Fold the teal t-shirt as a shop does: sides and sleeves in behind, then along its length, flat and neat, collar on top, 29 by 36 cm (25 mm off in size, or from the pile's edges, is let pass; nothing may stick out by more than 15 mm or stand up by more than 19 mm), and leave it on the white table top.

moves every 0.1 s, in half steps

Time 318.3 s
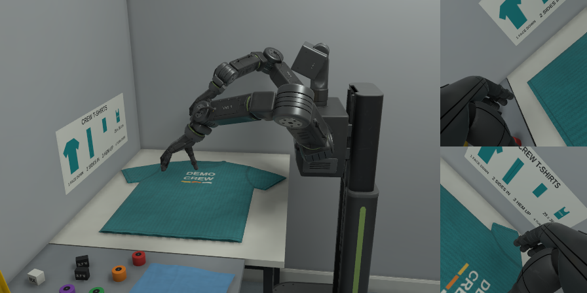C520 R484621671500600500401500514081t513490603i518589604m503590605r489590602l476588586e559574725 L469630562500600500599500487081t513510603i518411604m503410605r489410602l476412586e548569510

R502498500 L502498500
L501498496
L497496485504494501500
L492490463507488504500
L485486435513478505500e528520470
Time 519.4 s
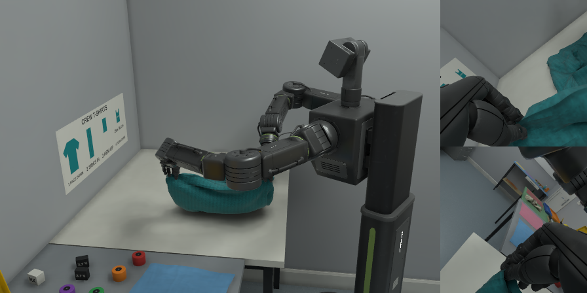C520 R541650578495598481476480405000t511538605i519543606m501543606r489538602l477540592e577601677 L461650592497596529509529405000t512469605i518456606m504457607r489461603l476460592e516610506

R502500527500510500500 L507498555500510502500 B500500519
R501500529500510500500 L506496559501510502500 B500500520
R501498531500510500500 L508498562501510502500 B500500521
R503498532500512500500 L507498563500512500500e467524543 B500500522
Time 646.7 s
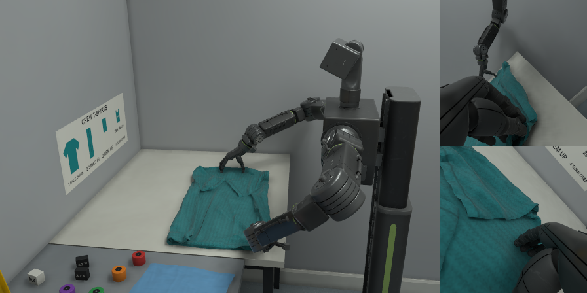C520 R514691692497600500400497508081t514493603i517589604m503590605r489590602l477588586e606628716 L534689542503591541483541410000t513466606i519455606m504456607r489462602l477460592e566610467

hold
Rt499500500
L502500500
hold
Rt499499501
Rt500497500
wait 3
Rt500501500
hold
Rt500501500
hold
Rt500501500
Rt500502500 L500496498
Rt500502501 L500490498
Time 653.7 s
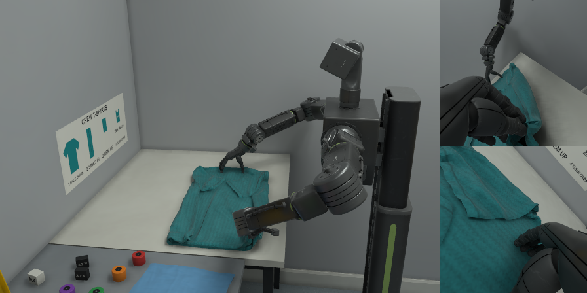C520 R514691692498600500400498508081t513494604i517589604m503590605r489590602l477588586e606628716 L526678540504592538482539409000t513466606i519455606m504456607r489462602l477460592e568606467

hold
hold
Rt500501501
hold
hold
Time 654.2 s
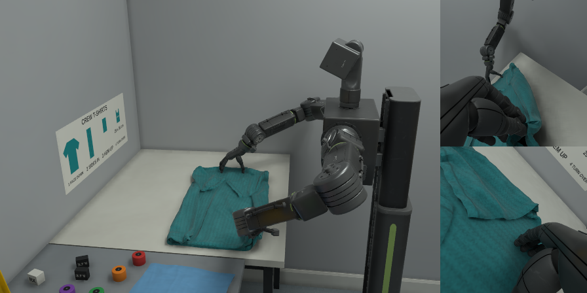C520 R514691692498600500400498508081t513494604i517589604m503590605r489590602l477588586e606628716 L526678540504592538482539409000t513466606i519455606m504456607r489462602l477460592e568606467

L496500499
Rt500500499 L492500500500500498500
Rm500499500 L483500502
Rm500499501 L479500503500498498500
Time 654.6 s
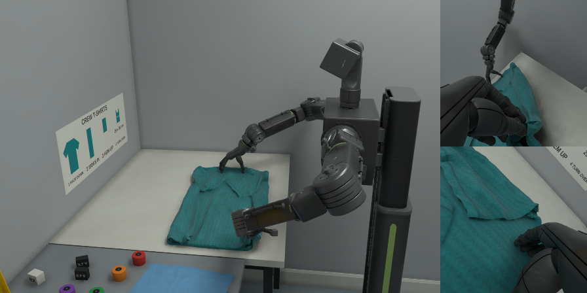C520 R514691692498600500400498508081t513494603i517589604m503590605r489590602l477588586e606628716 L525678540505592539482539410000t513466606i519455606m504456607r489462602l477460592e567607467

Rt500500501 L472500504
Rm500499501 L466502504499498498500
Rt500499501 L464504504499498498500
Rt500498499 L464506506
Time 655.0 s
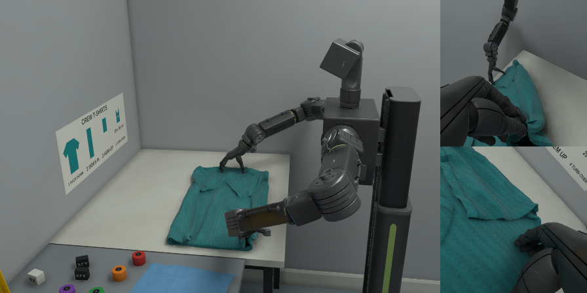C520 R514691692497600500400497508081t513493604i517589604m503590606r489590602l477588586e606628716 L520678540506592539484539409000t513466606i519455606m504456607r489462602l477460592e564612467

L466508504500496498500
Rt500499499 L468510505500496500500
L468514503500496500500
Rt500499501m500500499 L470518505500496500500
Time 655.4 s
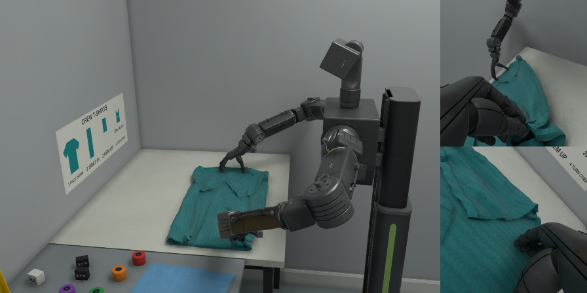C520 R514691692497600500400497508081t513492603i517589604m503589606r489590602l477588586e606628716 L514680541506592539486539409000t513466606i519455606m504456607r489462602l477460592e562616469

Rt500498500 L470522505500494500500
L472526504
Rt499499500 L477526503500496502500
L481524504500496502500
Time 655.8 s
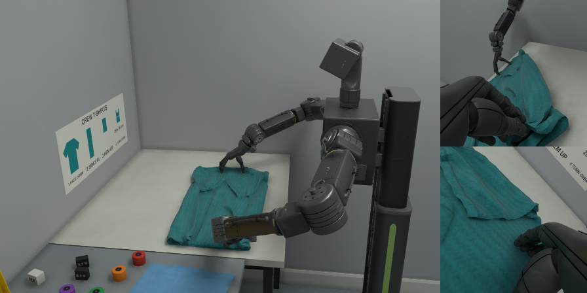C520 R514691692498600500400498508081t513490603i517589604m503590605r489590602l477588586e606628716 L510684542505592539488539409000t513466606i519455606m504456607r489462602l477460592e559621470

L485520503
Rm500500501 L489516502
L494510501500498500500
hold
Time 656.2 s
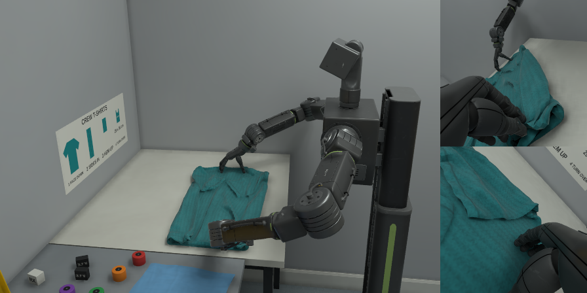C520 R514691692498600500400498508081t513489603i517589604m503590605r489590602l477588586e606628716 L507687542504592539489539409000t513466606i519455606m504456607r489462602l477460592e558624471

hold
Rm500499500 L502500500
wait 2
L500498498t504464482i497520491m500511494r500498501l500498500
L499498494t501484493i498507496m499500497r499490501l498490501
L498498491t500507498i499491499m499491498r499483501l499482501
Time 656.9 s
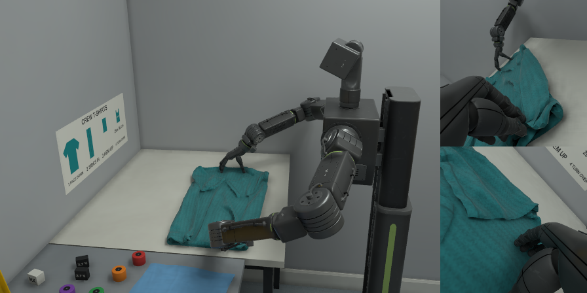C520 R514691692498600500400498508081t513489603i517589604m504590605r489590602l477588586e606628716 L507687541504592539490539409000t513466606i518454607m503455607r489459602l476458592e558624471

L498498491t500514499i499486500m500488499r500483500l499480500
L500498492t500520498i500484499m501487499l501486499
L500498492t500515500i500490500m500490500r501492499l502494499
L500498492t500506500i500497499r501495500l502497499
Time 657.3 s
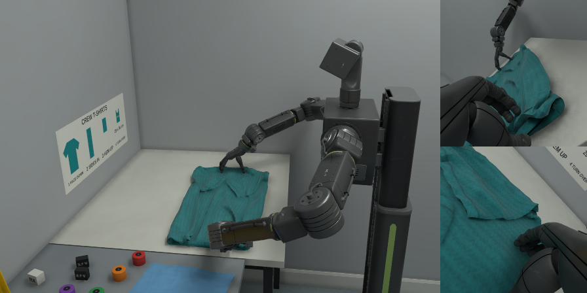C520 R514691692498600500400498508081t513489603i517589604m504590605r489590602l477588586e606628716 L507687540504592539490539409029t512481604i518439606m504441605r489442602l476439592e558624471

L498498491m500498500
L498498493
L498498493
hold
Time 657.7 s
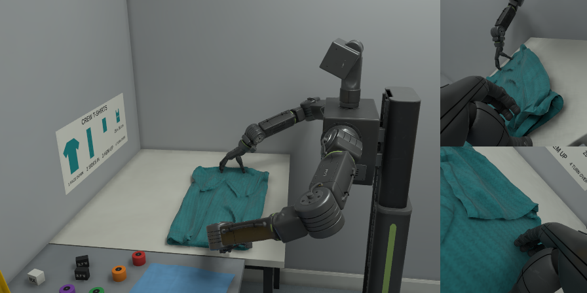C520 R514691692498600500400498508081t513489603i517589604m504590605r489590602l477588586e606628716 L506687539504592539490539409030t513482605i518439605m503439605r490439603l477437592e558624471

L501498496
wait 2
Rm499500501
hold
Rm499500500 L502498500
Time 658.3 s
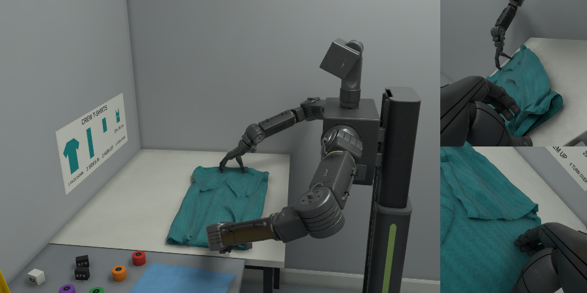C520 R514691692497600500400497508081t513489603i517589604m503590606r489590602l477588586e606628716 L506687538504592539490539409030t513482605i518439605m504439605r490439603l477437592e558624471

L501494496
L499490494498498500500
L499482487
L495476486496496501500
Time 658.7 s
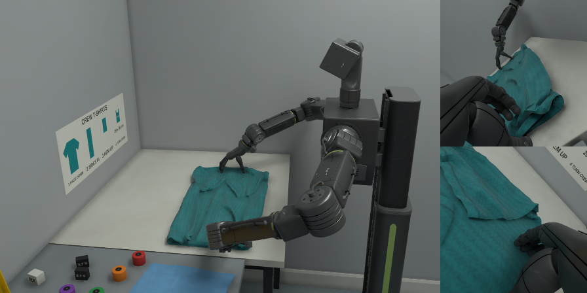C520 R514691692498600500400498508081t513489603i517589604m503590605r489590602l477588586e606628716 L506685537504592538490538408030t513482605i518439605m504439605r490439603l477437592e559623471

L493468488494496501500
Rm500499500 L489464493493496502500
L486462497493496502500
L485466501494496501500
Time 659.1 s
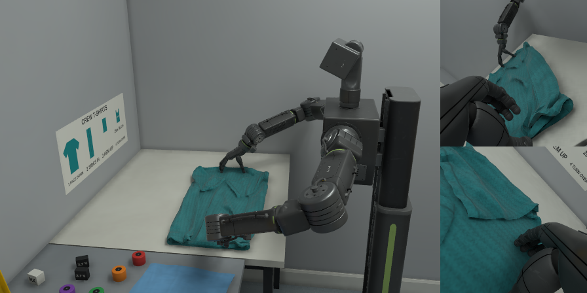C520 R514691692498600500400498508081t513489603i517589604m503590605r489590602l477588586e606628716 L504680536503594535492535407030t513482605i518439605m504439605r490439603l477437592e560620470

L485472501494496501500
L487478501
L491484502
L498492501498498500500
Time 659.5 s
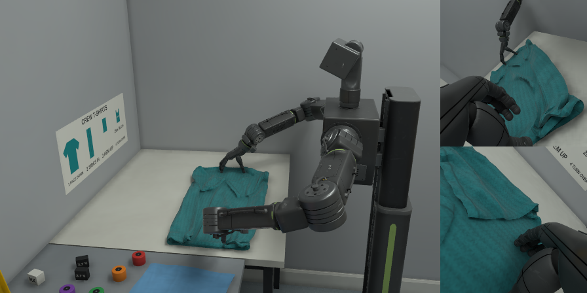C520 R514691692498600500400498508081t513489603i517589604m503590605r489590602l477588586e606628716 L502677536502594533493533406030t513482605i518439605m504439605r490439603l477437592e559619470

L500496502
Rt500501500m500500501
hold
hold
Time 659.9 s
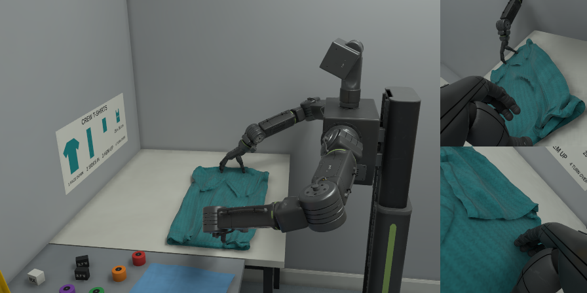C520 R514691692497600500400497508081t513490603i517589604m503590606r489590602l477588586e606628716 L501676536502595532494532406030t513482605i518439605m504439605r490439603l477437592e559619470

hold
hold
hold
hold
Rm500499500
hold
Rt500501500
hold
hold
Rt501502500m500500499
hold
hold
Rt500502500
Rm500499501
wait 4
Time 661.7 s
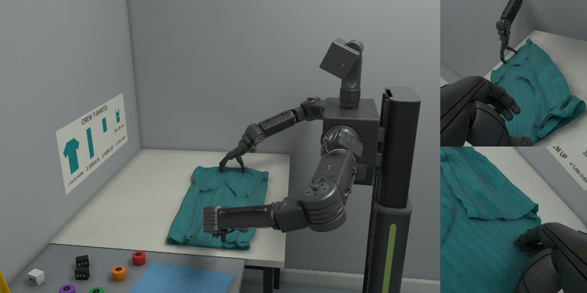C520 R514691692498600500400498508081t513493603i517589604m503590605r489590602l477588586e606628716 L501676536502595532494532406030t513482605i518439605m504439605r490439603l477437592e559619470

R502492500t499512502i500489501m500494500r500494500l500496502 L507502506496502501500
R502482499500498500500t499517502i500484502m500488500r500488500l500492504 L511506513493502502500
R500468498t499516501i500484501m500488500r500487500l500492504 L515510522487504503500
R501460496500496500500t500511500i500487500m500488500r500488500l500494503 L520512529483504502500
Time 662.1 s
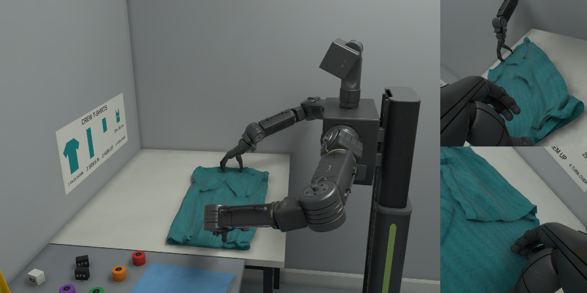C520 R514689692498600500400498508058t513507605i517575605m504580605r489579602l477581589e607627717 L502677537502596529493529405030t513482605i518439605m504439605r490439603l477437592e559619470

R501462488500492500500t500507500i500489500m500488500r500487500l500493503 L523514534481506502500
R499468477500488500500t500505500i500495500m500488500r500488500l500491502e493484502 L522514536483504502500
R498476458500486500500t500495500i500499500m500496500r500495500l500489501 L523516534485504503500
R496478441500484500500t501510498i500492499m500497499r500496500l500491500 L521514532487502503500
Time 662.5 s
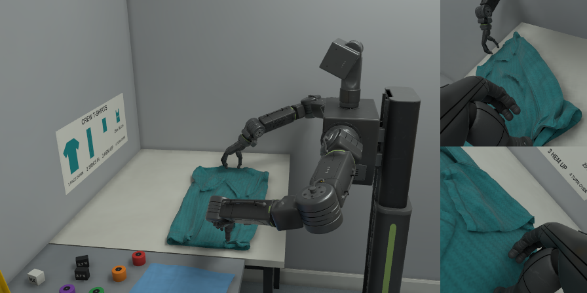C520 R513684689498600500400498502041t513513605i517566605m504567605r489566602l477571592e606625717 L505680543502598519490519402030t513482605i518439605m504439605r490439603l477437592e558621471

R495484425500484502500t500499500i500498500m500498500l500501500 L519514531489502502500
R493486416500484502500i501500500m500499500l500498500 L516512528489502502500
R492490412500484502500t500511498i500495499m500495499 L515512524489502502500
R494492412500484500500t500501500i500501500m500498500l500499500 L512514517489502502500
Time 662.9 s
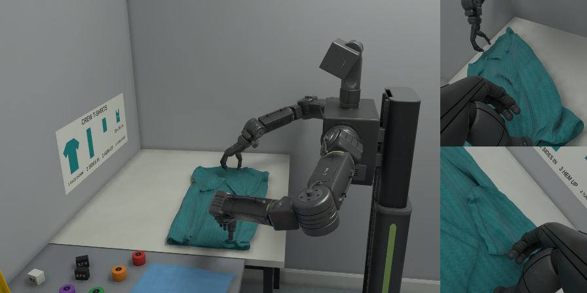C520 R513682678497600500400497495038t513514605i518563605m504566605r489564602l477568592e602626716 L508682547501599514489514402030t513482605i518439605m504439605r490439603l477437592e556623472

R496496415500482500500t500507499i500497500m500498500l500499500 L511516513491500502500
R499500419500482502500t500494501i500504501 L508518508491500502500
R498504421498480501500 L507520506
R499508426498480501500 L507520506494500501500
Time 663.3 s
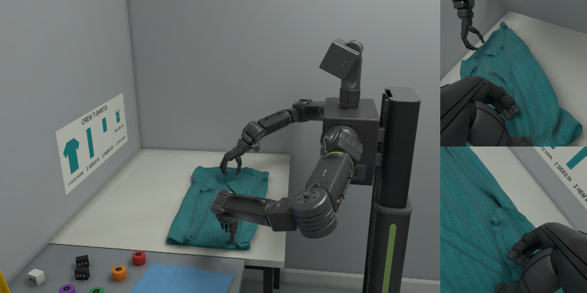C520 R512681665497600500401497485032t513518604i518562605m504564605r489564602l477566592e596629714 L509685549501600509489509401030t513482605i518439605m504439605r490439603l477437592e555625473

R500510432500480502500t500498500 L505520503494500501500
R502512441500484500500 L503518503494500501500
R503510451500486500500 L504514501
R503508464 L502512500496500501500
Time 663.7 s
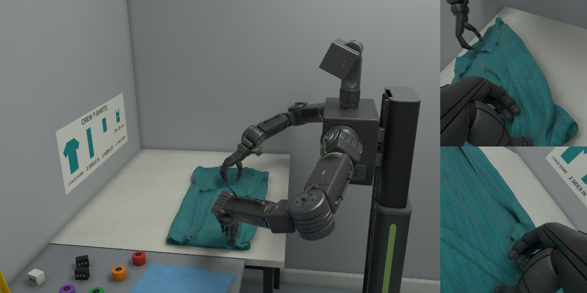C520 R512683653497600499403497474036t513515604i518564606m504563605r489564602l477566592e591632711 L509688549501600505489505401030t513482605i518439605m504439605r490439603l477437592e554626473

R501504478500494502500
hold
hold
hold
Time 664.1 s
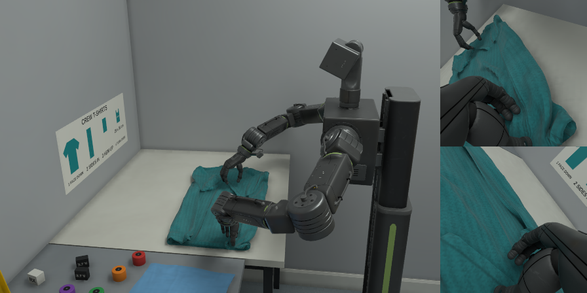C520 R512684651496600499404496472036t513515604i518564606m504563605r489564602l477566592e590633711 L509689549500600504489504401030t512482604i518439605m504439605r490439603l477437592e554627474

R502500500
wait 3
R500502500500500498500
R498508500 Li500500501
R496514499501500496500
R496518499501500494500
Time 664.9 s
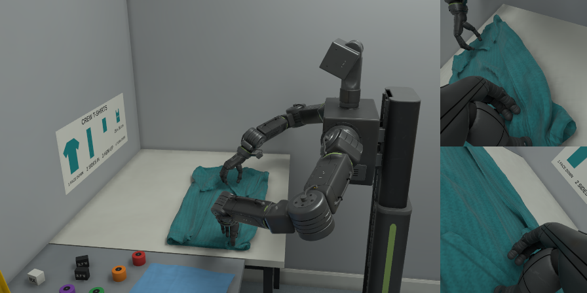C520 R512685651497600499404497472036t513515604i518564606m504563605r489564602l477566592e589634710 L509689549500600504489504401030t512482604i518439606m504439605r490439603l477437592e554627474

R496520499502500492500
R496522499502500492500e483500492
R496520499501500494500
R496516499501500496500 Li500500499
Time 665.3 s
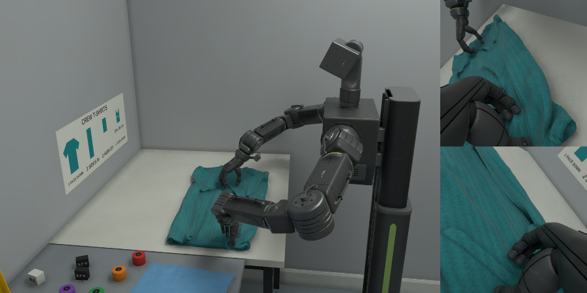C520 R511689650501600500404501472036t513515604i518564606m504563605r489564602l477566592e587634709 L509689549500600504489504401030t513482604i518439606m504439605r490439603l477437592e554627474

hold
hold
hold
hold
R504500501t500503500i500497500m500498500r500497500l500498500 Li500501500
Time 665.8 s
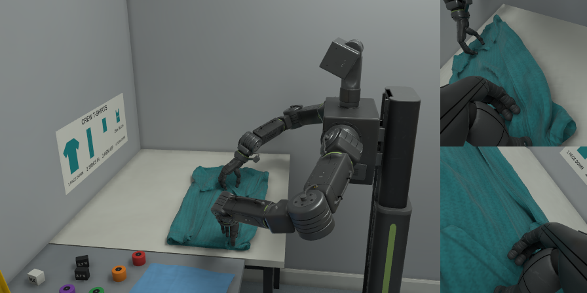C520 R511690650502600500404502472036t513515604i518564606m504563605r489564602l477566592e586634709 L509689549500600504489504401030t512482604i518439605m504439605r490439603l477437592e554627474

R506500501t500505500i500494500m500496501r500495500l500496500
R508500502
R508498502t500504500i500494500m500495500r500495500l500496500
R508498502t500504500i500494500m500494500r500495500l500496500
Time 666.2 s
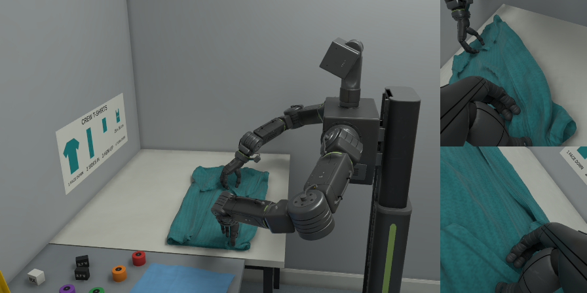C520 R511690651502600500404502472026t513520604i518557606m504558605r489558602l477561592e587634709 L509689549500600504489504401030t512482604i518440605m504439605r490439603l477437592e554627474

R508498502t500504500i500494500m500494500r500495500l500496500
R510500502t500504500i500494500m500495500r500495500l500495500
R510500502t500504500i500494500m500494500r500495500l500495500
R510500502t500504500i500494500m500494500r500495500l500494500 Li501500500
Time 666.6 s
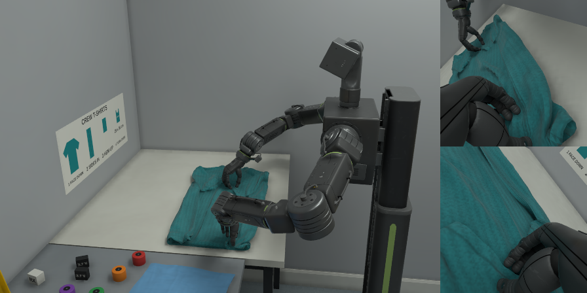C520 R513690651502600500404502472014t513524605i518550606m504551606r489552602l476555592e588634709 L509689549500600504489504401030t512482604i518440605m504439605r490439603l477437592e554627474

R508500502t500504500i500493500m500494500r500495500l501494500 Lt501500500
R508500500t500505500i500493500m500494500r500495500l501494500
R510500500t500505500i500493499m500494500r500495500l500494500
R510500502t500505500i500492498m500494500r500495500l500494500
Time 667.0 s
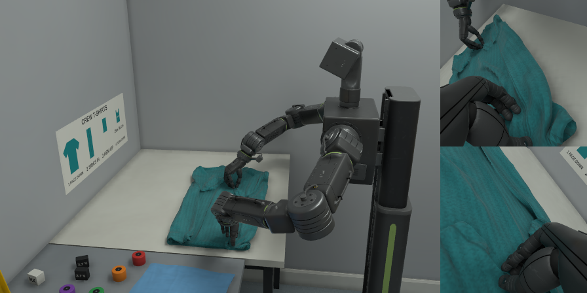C520 R514690651502600500404502472003t513528605i518543606m504545606r489546602l477548592e589634710 L509689549500600504489504401030t513482604i518440605m504439605r490439603l477437592e554627474

R510500502t500506500m500493499r500495500l500494500
Rt500507500m500493499r500495500l500494500 Li499500500
Rt500508499r500495500l500495499
Rt500509499m500497499r500496500
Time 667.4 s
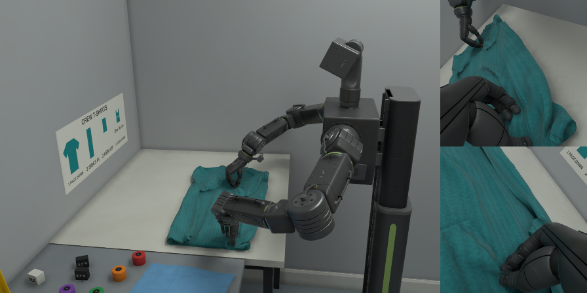C520 R514690651502600500404502472000t512530606i518541605m503540606r489540602l476541592e589634710 L509689549500600504489504401030t513482604i518440605m504439605r490439603l477437592e554627474

Rt501513496i499495498m500496498 Li500500501
Rt503525490i498488495m501493496
Rt505536481i497481491m501489494
Rt505537479i497479489m501488493 Lt500500501
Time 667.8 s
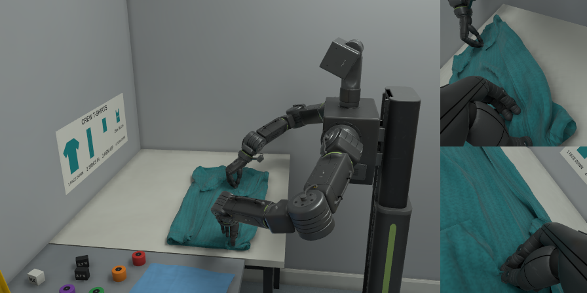C520 R515690651502600500404502472000t512535605i518539604m504540606r489539602l477540591e589634710 L509689549500600504489504401030t513482604i518439606m504439605r490439603l477437592e554627474

Ri497481490
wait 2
Li500499499
hold
R500496500 Lt500500499
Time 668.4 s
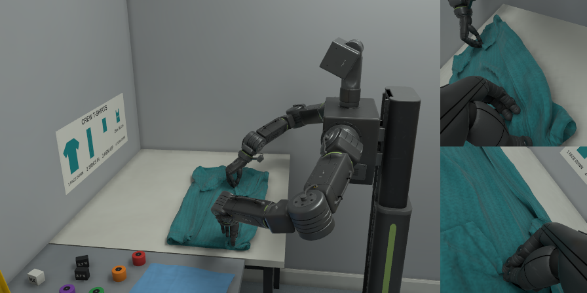C520 R514690651502600500404502472000t511537604i518539604m504541607r489539602l477540591e589634710 L509689549500600504489504401030t513482605i518439605m504439605r490439603l477437592e554627474

R498494501
R496488501
R493486502
R489484503
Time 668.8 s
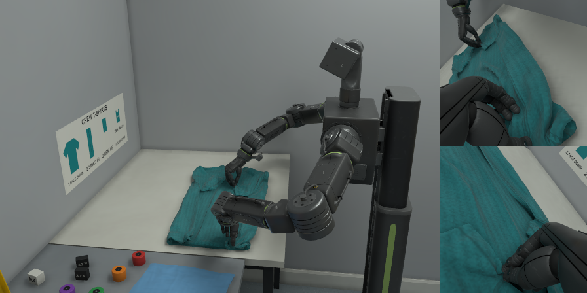C520 R514689652502600500404502472000t511537604i518539604m504541607r489538602l477540591e589634710 L509689549500600504489504401030t512482604i518439605m504439605r490439603l477437592e554627474

R486484505 Li500501500
R482484506
R480486506500500502500
R482490508
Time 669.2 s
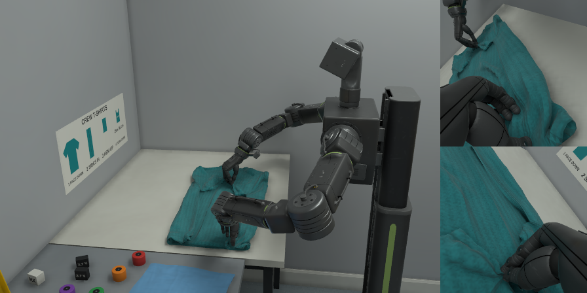C520 R511686653502600500404502472000t511537604i518539604m504541607r489538602l477540591e588633710 L509689549500600504489504401030t512482604i518439605m504439605r490439603l477437592e554627474

R482494508
R486496507500500502500
R488498505
Lt501500501i500500501
